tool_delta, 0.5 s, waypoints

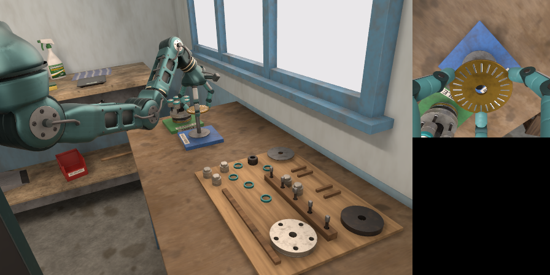R -71 366 1034, 0 100 0, -84 0 -54, 78, tips 0 -48 152, 43 25 153, -39 22 152. Base. Camera 498, -4 43 90, 99 10 0

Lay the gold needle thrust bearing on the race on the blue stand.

R491501506500499498485t500517497i478488495m520488494 B500500500
